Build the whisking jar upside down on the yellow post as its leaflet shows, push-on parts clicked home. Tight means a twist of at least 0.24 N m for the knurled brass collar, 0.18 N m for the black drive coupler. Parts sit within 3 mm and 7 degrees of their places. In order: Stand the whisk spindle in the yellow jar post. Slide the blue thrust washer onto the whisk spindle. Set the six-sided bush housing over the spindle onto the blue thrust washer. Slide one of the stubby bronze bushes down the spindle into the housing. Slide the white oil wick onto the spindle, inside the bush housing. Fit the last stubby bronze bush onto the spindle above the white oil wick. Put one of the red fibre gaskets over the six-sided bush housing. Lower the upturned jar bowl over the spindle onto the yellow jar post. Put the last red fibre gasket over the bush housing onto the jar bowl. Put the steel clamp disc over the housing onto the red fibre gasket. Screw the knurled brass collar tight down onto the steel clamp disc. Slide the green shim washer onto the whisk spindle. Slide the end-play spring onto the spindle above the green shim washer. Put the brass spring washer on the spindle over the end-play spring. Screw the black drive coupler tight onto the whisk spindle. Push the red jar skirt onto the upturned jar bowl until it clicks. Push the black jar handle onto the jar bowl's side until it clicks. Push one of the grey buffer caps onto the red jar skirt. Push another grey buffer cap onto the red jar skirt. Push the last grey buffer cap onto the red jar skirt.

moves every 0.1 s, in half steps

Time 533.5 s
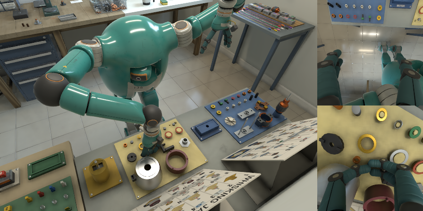C546 R495674349500600500561500579000t500493629i512504630m488505630e427586347 L569607450500600500411500455126t500575645i512426647m488426647e600578511

hold
hold
R500476500
R500450498
R500434500
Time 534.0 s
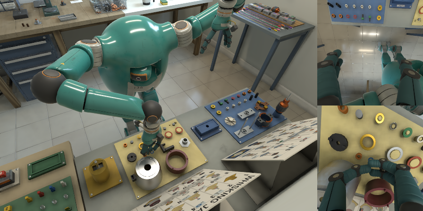C546 R495667348500600500561500579000t500493628i512504630m488505630e426584348 L569607450500600500411500455126t500575645i512426647m488426647e600578511

R498432500500496500500
R500444500500476502500t500498500i500502500m500502500
R500462500502452502500t500494501i500508501m500507501
R502488500502430500500t500491502i500511501m500510501e498500500
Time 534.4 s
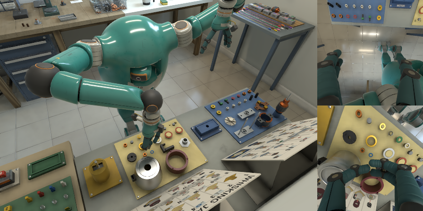C546 R495656349500600500540500592001t500490629i512508630m488509630e424579349 L569607450500600500411500455126t500575645i512426647m488426647e600578511

R500508498500414500500t500492501e500506498
R500520500500408500500i500506500
R500522500502406500500
R500522500502406500500
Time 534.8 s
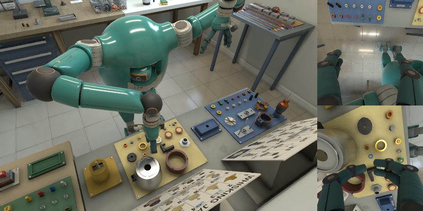C546 R495659348500600500482500598014t500484630i512515631m488515631e424582348 L569607450500600500411500455126t500575645i512426647m488426647e600578511

R500520500500406500500
R502518500500406500500e500514496
R502516500500406500500e502508498
R500514500500408500500
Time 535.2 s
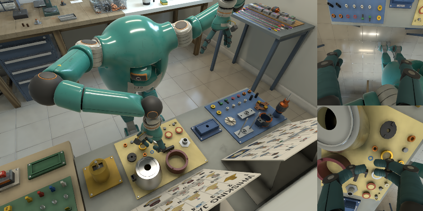C546 R495663348500600500423500564015t500484630i512515631m488515631e424586348 L569607450500600500411500455126t500575645i512426647m488426647e600578511

R500510502502406500500
R500504500502406500500
R500500500500406500500
R500492500500406500500e498498500
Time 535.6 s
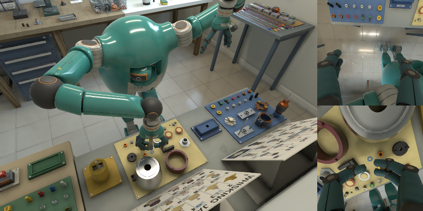C546 R495664348500600500400500492015t500484630i512515631m488515631e424589347 L569607450500600500411500455126t500575645i512426647m488426647e600578511

R500482500500406500500e496492502
R502470500500408500500e494492502
R500466500502406500500e494492502
R500466498502406500500e494492502
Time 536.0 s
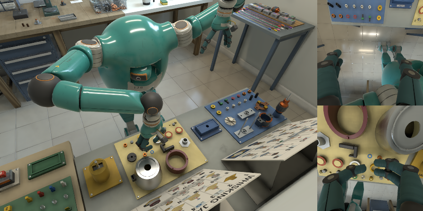C546 R495658348500600500429500430015t500484630i512515631m488515631e423587347 L569607450500600500411500455126t500575645i512426647m488426647e600577512

R500472500500406500500e496494502
R500484500500406500500e498500500
R500494500502406500500e500506498
R502498500502406500500
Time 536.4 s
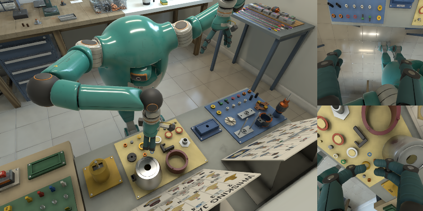C546 R495655348500600500481500402015t500484630i512515631m488515631e422587347 L569607450500600500411500455126t500575645i512426647m488426647e600578511

R502502500500408500500
R500506500500410500500
R500510500500418500500
R500534500500448500500e506512498
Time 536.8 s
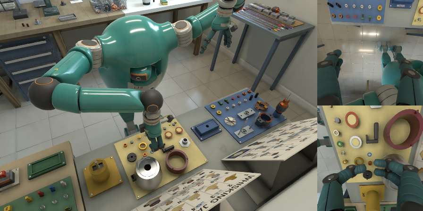C546 R496657348500600500549500413015t500484630i512515631m488515631e422590347 L569607450500600500411500455126t500575645i512426647m488426647e600578511

R500556500500480500500e506522496
R500562502e508526496
R500554502e506526496
R500526500
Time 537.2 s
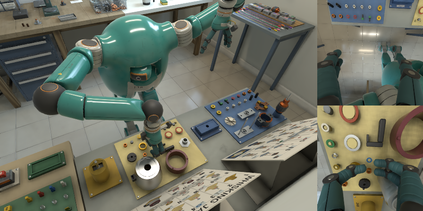C546 R496667348500600500552500415015t500484630i512515631m488515631e424594346 L569607450500600500411500455126t500575645i512426647m488426647e600577512

R498512500
hold
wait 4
R500510504
R498518506
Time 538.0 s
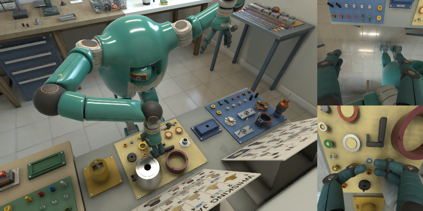C546 R496669349500600500552500415015t500484630i512515631m488515631e423595346 L569607450500600500411500455126t500575645i512426647m488426647e600577512

R498514506
hold
hold
hold
R500502500
